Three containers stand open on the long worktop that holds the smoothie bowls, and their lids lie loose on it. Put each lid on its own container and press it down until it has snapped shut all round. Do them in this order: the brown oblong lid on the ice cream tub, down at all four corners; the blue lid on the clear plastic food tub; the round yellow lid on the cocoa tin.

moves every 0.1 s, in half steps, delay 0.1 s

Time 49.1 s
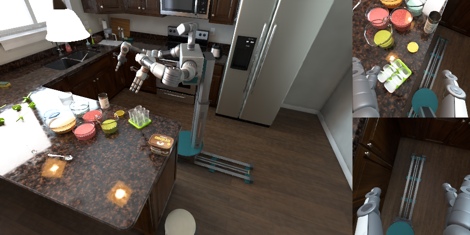C539 R352701709456590502504500600126t500424645i523603629m500574647r477603629e451677736 L426673561447585500499500600126t500576645i523399630m500426647r477399630e499618489

L496502499 B517494518
B522491524
B528489530
B533486535
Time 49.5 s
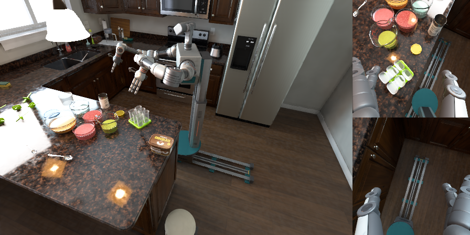C539 R339701699456590499498500600126t500424645i523603629m500574647r477603629e440677733 L423673556447585497493500600126t500576645i523399630m500426647r477399630e500618489

B538482540
B542480544
B546476549
B548472553
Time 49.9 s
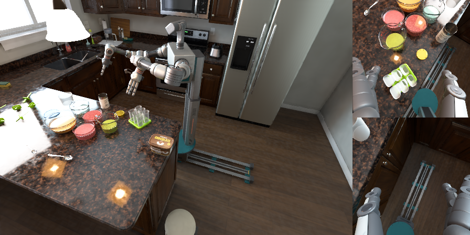C539 R315701679456590493485500599126t500424645i523603629m500574647r477603629e412677726 L417673548448585490481500598126t500576645i523399630m500426647r477399630e501618491

B551468556
B553464559
B553459561
B553455563
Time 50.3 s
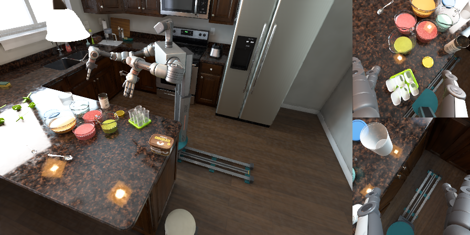C539 R287701651458590486468500595126t500424645i523603629m500574647r477603629e375677714 L410673539451585481464500593126t500576645i523399630m500426647r477399630e503618497

B552453564
B550450565
B547447564
B544445564
